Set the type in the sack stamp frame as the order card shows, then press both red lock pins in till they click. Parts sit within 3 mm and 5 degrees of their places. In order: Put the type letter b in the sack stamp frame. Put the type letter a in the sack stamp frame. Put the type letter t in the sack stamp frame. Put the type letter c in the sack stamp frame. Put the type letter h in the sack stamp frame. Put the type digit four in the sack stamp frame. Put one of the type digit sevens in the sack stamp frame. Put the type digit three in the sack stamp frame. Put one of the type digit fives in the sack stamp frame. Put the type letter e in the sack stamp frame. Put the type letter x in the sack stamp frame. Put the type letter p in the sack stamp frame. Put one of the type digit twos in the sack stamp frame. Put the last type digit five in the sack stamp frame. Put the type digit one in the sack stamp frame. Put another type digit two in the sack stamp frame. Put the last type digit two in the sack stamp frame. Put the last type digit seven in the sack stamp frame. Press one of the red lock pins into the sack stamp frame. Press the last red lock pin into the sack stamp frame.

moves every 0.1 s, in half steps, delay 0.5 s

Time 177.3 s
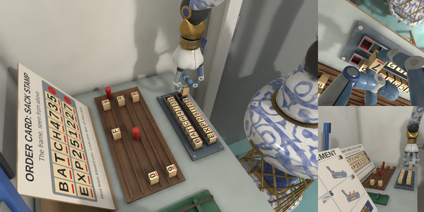C547 R519626385498600499540500409029t500529602i518510646m484509646e564504350

R500516500e493502510
R500512500e493502510
R500512500e494502510
R500512500e495502512
R500510500e494502510
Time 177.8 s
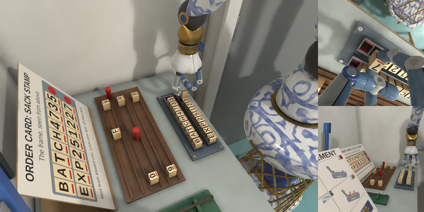C547 R518630385499600499543499410029t500529602i518510646m484509646e560506352

R500506500e498500507
hold
hold
hold
Ri504502500m494504500
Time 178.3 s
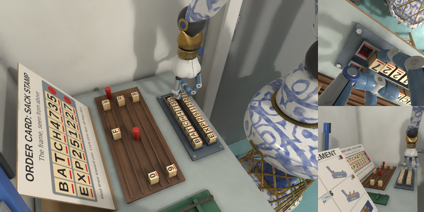C547 R518634384499600499543499410029t500529602i518510646m484509646e558507355

Ri507504500m492505499
Ri509505499
Ri505503500
Ri499500500m499500501
Ri496498501m500499503
